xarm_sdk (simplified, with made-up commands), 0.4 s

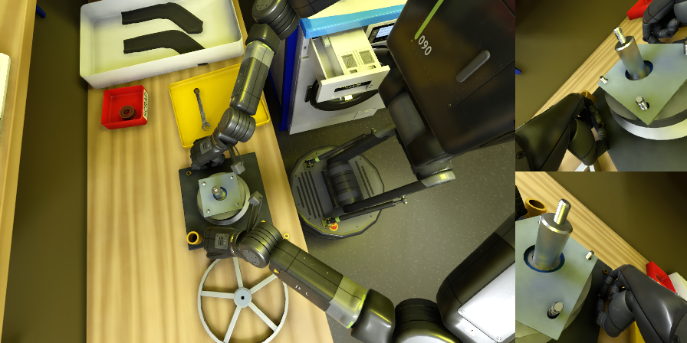R 541 -63 12, 8 0 -100, 100 -2 8, 2, tips 17 34 106, 19 58 108, 7 43 68, -10 40 60, -21 40 55. L 540 159 12, 7 -2 -100, -95 30 -8, 2, tips 18 -34 106, 19 -58 108, 7 -44 67, -10 -40 59, -21 -40 54. Base. Camera 412 222 710, -2 -31 -95, -97 23 -6
right.set_servo_cartesian([541.2, -62.5, 11.9, 175.7, -0.2, 89.0])
right.set_gripper_position(16)
right.move_thumb(17.3, 33.7, 105.9)
right.move_index(18.6, 57.6, 108.0)
right.move_middle(6.5, 43.3, 68.2)
right.move_ring(-9.5, 39.9, 60.4)
right.move_little(-20.9, 39.6, 54.7)
left.set_servo_cartesian([539.7, 158.8, 12.2, -175.5, 0.0, -107.3])
left.set_gripper_position(18)
left.move_thumb(17.9, -33.9, 105.9)
left.move_index(18.7, -57.9, 107.8)
left.move_middle(6.6, -43.9, 67.1)
left.move_ring(-9.6, -40.2, 59.4)
left.move_little(-21.1, -39.7, 53.9)
base.move(0.0, 0.0, 0.0)

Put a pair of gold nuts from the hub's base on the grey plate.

right.set_servo_cartesian([542.2, -62.7, 42.1, 175.9, -0.1, 87.4])
right.set_gripper_position(0)
right.move_thumb(18.1, 37.2, 104.6)
right.move_index(19.4, 53.1, 105.5)
right.move_middle(6.5, 43.4, 63.7)
right.move_ring(-9.5, 40.8, 57.1)
right.move_little(-20.9, 40.3, 52.3)
left.set_servo_cartesian([540.7, 159.0, 42.2, -175.7, -0.1, -110.8])
left.set_gripper_position(0)
left.move_thumb(18.5, -37.4, 104.5)
left.move_index(19.4, -53.1, 105.5)
left.move_middle(6.6, -44.5, 63.1)
left.move_ring(-9.6, -41.2, 56.9)
left.move_little(-21.2, -40.8, 51.7)
base.move(-0.1, -0.1, 0.0)
